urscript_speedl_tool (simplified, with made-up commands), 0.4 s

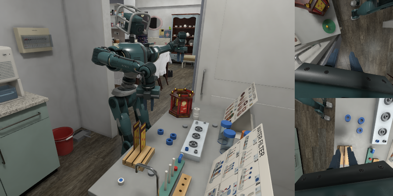R 12 375 805, 4 98 18, 98 0 -19, 22. L 294 253 1549, 0 100 0, -55 0 84, 36. Base. Camera 1436, 0 37 93, 100 -1 0

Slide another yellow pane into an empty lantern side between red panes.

right: speedl(in_tool([-0.148, -0.033, 0.036, -0.09, 0.05, 0.50]), a=5)
right: rq_move(204)
left: speedl(in_tool([0.000, 0.000, 0.000, 0.00, 0.00, 0.00]), a=5)
left: rq_move(172)
set_base([0.000, 0.000, 0.000])
